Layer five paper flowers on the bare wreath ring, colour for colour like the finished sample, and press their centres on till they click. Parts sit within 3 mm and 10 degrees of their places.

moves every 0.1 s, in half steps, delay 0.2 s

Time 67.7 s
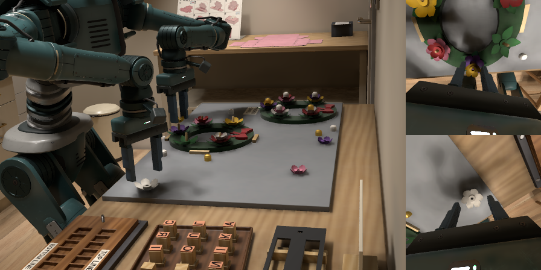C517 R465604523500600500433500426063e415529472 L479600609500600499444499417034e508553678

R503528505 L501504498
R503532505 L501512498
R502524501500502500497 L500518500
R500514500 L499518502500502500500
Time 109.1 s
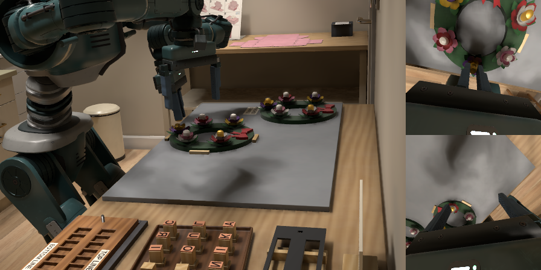C517 R492575552500600500415500447109e454515488 L480599609513599496475499403016e509551677

hold
hold
L501504498
L502506497
L502510497
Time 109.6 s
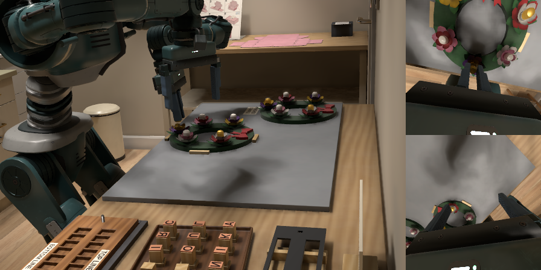C517 R492575552500600500415500447109e454515488 L479599609513599496475499403016e509552677

L500514500
hold
L500504500
hold
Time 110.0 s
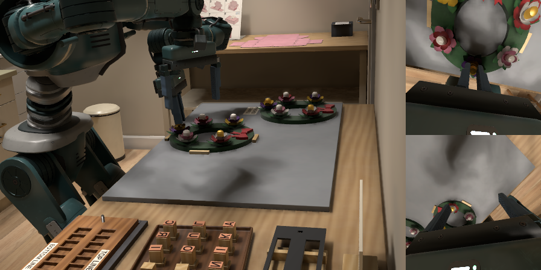C517 R492575552500600500415500447109e454515488 L480601609513599496475499403016e508553677

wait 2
L500502500
L500506500
L500512500
L500516500
L500516500
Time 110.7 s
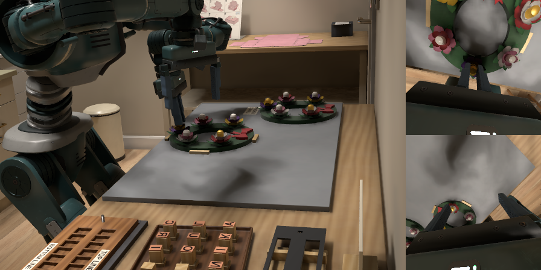C517 R492575552500600500415500447109e454515488 L480602609513599496475499403016e508553677

hold
L500508500
L500500500
L500494500
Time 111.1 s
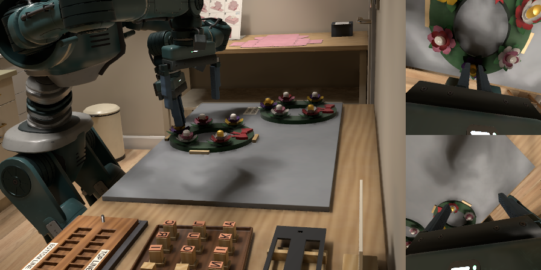C517 R492575552500600500415500447109e454515488 L480603609513599496475499403016e508553677

L500490500
L498490499
hold
hold
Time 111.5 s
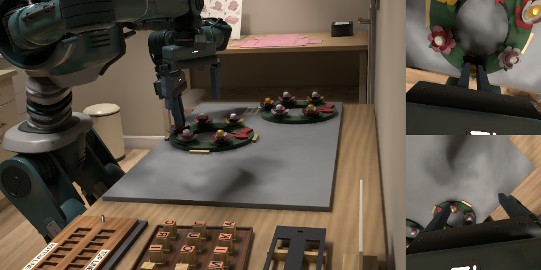C517 R492575552500600500415500447109e454515488 L480602609512599496475499403016e508553677

hold
hold
L500504500
L500510500500500500510
L502508501500500500509
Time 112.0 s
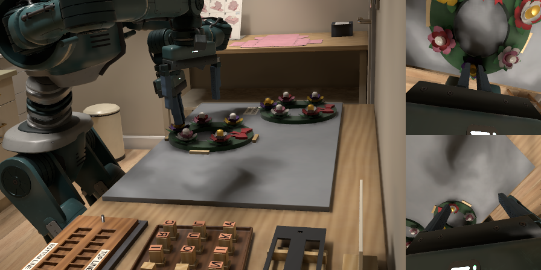C517 R492575552500600500415500447109e454515488 L479602609513599496475499403016e508553677

hold
hold
hold
hold
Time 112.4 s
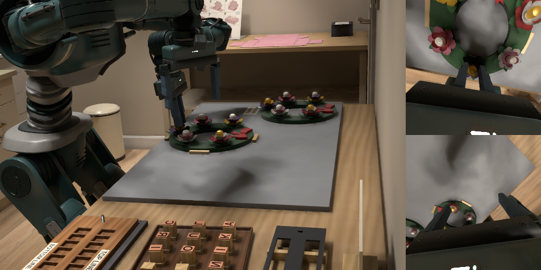C517 R492575552500600500415500447109e454515488 L480603609513599496475499403025e508553677

L500500500
L500492503
L504482508
L512474520
L522470530500500500540
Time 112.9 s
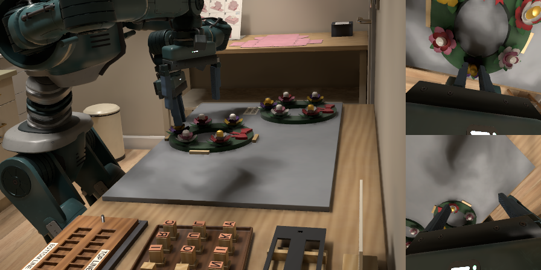C517 R492575552500600500415500447109e454515488 L480601610513599496475499403025e508552678

L535464546500500500540
L546456559500500500540
L551454565500500500540
L554454568501500498540
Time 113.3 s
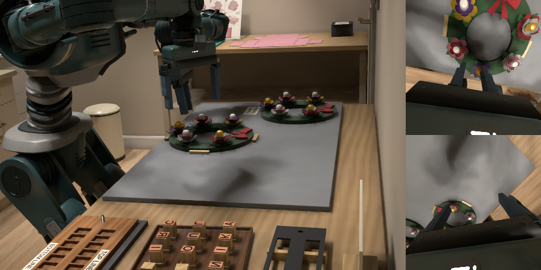C517 R492575552500600500415500447109e454515488 L487593618513599496475499403043e506545691

L550454569501500498540
L545454573502500501540
L539456576502500501540
L533458574
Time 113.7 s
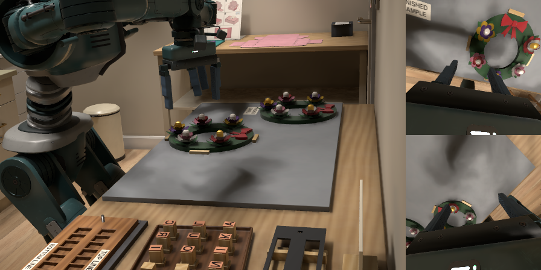C517 R492575552500600500415500447109e454515488 L497584632513599496475499403079e497537709

L527472559
L521490542
L512500520
hold
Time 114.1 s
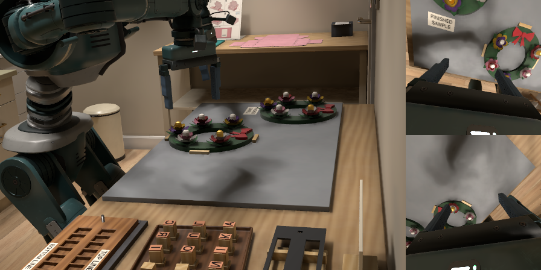C517 R492575552500600500415500447109e454515488 L503578645513599496475499403110e486533721

hold
L500500500
hold
hold
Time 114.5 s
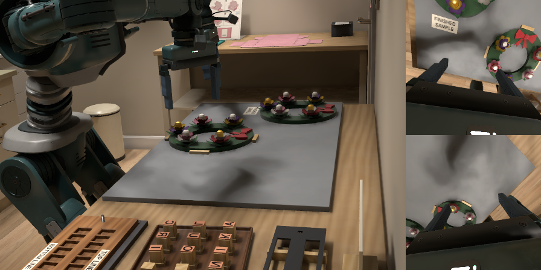C517 R492575552500600500415500447109e454515488 L504578646513599496475500403110e485533721

hold
hold
hold
hold
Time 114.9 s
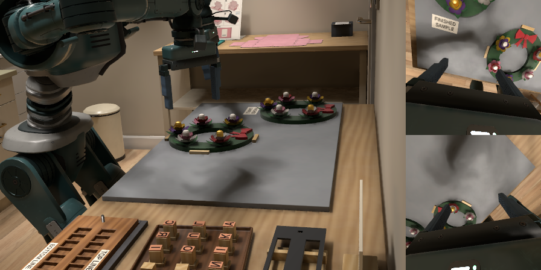C517 R492575552500600500415500447109e454515488 L504578646513599496475500403110e485533721

hold
hold
hold
hold
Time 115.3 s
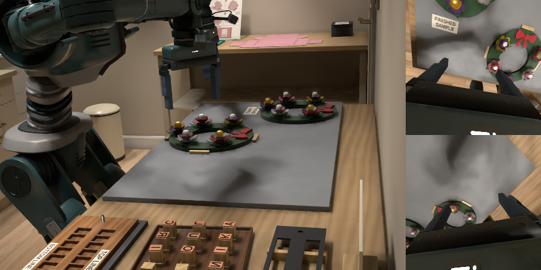C517 R492575552500600500415500447109e454515488 L504578646513599496475500403110e485533721

done
